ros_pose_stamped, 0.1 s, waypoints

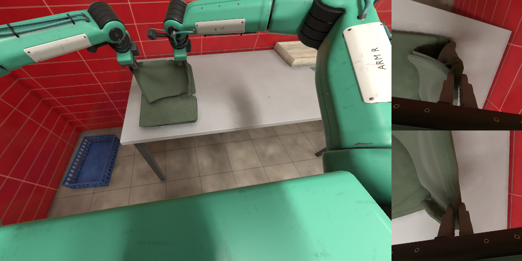R 739 -29 232, 52 1 -85, 85 1 52, 8. L 738 168 235, 53 1 -85, 85 1 53, 10. Base. Head -9 54. Camera 128 -10 550, 57 -9 -82, -15 -99 0
right_pose: {position: {x: 0.7392, y: -0.0291, z: 0.2325}, orientation: {x: 0.677, y: 0.685, z: 0.193, w: 0.191}}
right_gripper: {position: 0.0076}
left_pose: {position: {x: 0.7376, y: 0.1678, z: 0.2346}, orientation: {x: 0.674, y: 0.686, z: 0.195, w: 0.192}}
left_gripper: {position: 0.0103}
base: {forward: 0.0000, left: 0.0000, turn_left: 0.000}
head: {pan: -0.149, tilt: 0.951}

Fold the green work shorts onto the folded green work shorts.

right_pose: {position: {x: 0.7406, y: -0.0293, z: 0.2345}, orientation: {x: 0.677, y: 0.685, z: 0.191, w: 0.190}}
right_gripper: {position: 0.0045}
left_pose: {position: {x: 0.7377, y: 0.1678, z: 0.2345}, orientation: {x: 0.674, y: 0.686, z: 0.195, w: 0.192}}
left_gripper: {position: 0.0066}
base: {forward: 0.0001, left: 0.0001, turn_left: -0.001}
head: {pan: -0.133, tilt: 0.946}
